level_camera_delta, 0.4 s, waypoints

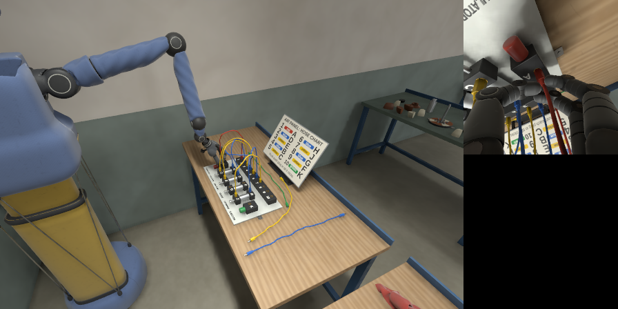R -78 924 1284, 50 84 23, 9 -32 94, 0, tips 0 -11 158, 15 15 159, -15 -1 156. Base. Camera 1847, -1 57 82, 100 2 0

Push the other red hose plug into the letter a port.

R500496500499500499500t500519484i500476489m500492494 B500501500
